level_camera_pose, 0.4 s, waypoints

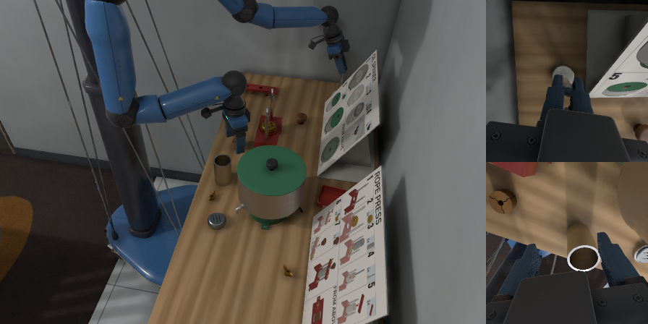R -26 939 1027, 0 100 0, 38 0 -92, 76. L 392 946 1455, 36 92 -14, -36 0 -93, 13. Base. Camera 1083, 0 71 70, 100 0 0
R493735507500600500538500408076 L598736614536592486464500407013 B500500500

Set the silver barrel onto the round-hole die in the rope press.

L599736614536592486464500407000
